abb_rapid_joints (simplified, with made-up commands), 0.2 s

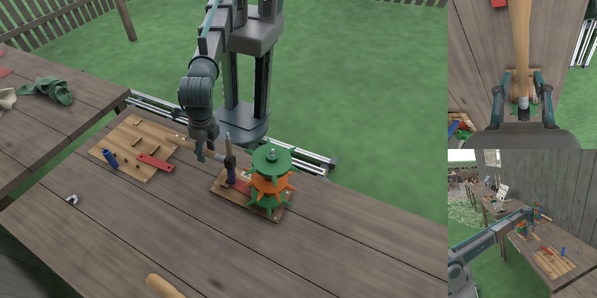R joints -25 93 159 161 -2 -93 -66, 760 317 885, 1 -3 -100, -100 -1 -1, 43. Torso joints 583. Base. Camera 1124 645 1465, -53 -38 -76, -51 86 -7
MoveAbsJ [-24.6,92.9,159.2,160.8,-1.9,-93.3,-66.0], v10, fine, tool0;
g_MoveTo 42.7;
Set_torso [583.3];
Set_base [0.0,0.0,0.0];

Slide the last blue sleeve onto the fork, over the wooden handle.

MoveAbsJ [-24.6,93.9,159.6,161.2,-1.9,-94.4,-66.0], v30, fine, tool0;
